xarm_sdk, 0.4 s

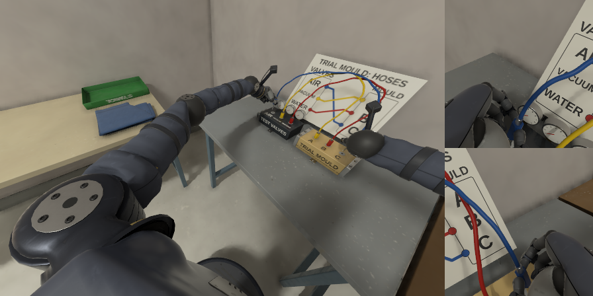R 726 -108 122, 66 38 -65, 44 -89 -7, 2, tips 17 35 105, 18 59 107, 7 45 63, -11 43 56, -22 42 51. L 846 224 123, 35 -67 -66, -86 -50 6, 2, tips 18 -35 105, 18 -58 107, 7 -46 62, -10 -43 56, -22 -42 50. Base. Camera 116 47 507, 57 40 -72, 58 -81 0
right.set_servo_cartesian([725.8, -107.9, 121.8, -174.0, -49.2, 21.7])
right.set_gripper_position(17)
right.move_thumb(17.3, 35.2, 105.0)
right.move_index(18.3, 59.1, 107.2)
right.move_middle(6.6, 45.1, 62.7)
right.move_ring(-10.6, 42.8, 56.0)
right.move_little(-22.0, 42.1, 50.6)
left.set_servo_cartesian([845.9, 223.7, 122.7, 175.2, -48.7, -56.1])
left.set_gripper_position(21)
left.move_thumb(17.7, -34.7, 105.2)
left.move_index(18.5, -58.5, 107.4)
left.move_middle(6.7, -45.6, 62.4)
left.move_ring(-9.9, -43.3, 56.0)
left.move_little(-22.0, -41.8, 50.3)
base.move(0.0, 0.0, 0.0)

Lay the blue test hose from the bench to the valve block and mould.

right.set_servo_cartesian([734.0, -111.9, 113.0, -180.2, -53.2, 25.5])
right.set_gripper_position(0)
right.move_thumb(19.2, 49.5, 97.5)
right.move_index(21.8, 43.7, 96.8)
right.move_middle(6.6, 45.6, 61.2)
right.move_ring(-10.5, 43.8, 54.5)
right.move_little(-21.5, 41.8, 50.9)
left.set_servo_cartesian([854.9, 222.1, 114.0, 180.2, -52.9, -58.0])
left.set_gripper_position(0)
left.move_thumb(18.5, -47.4, 98.7)
left.move_index(21.2, -44.0, 97.9)
left.move_middle(6.7, -45.6, 60.4)
left.move_ring(-10.4, -43.8, 54.5)
left.move_little(-22.0, -42.8, 49.3)
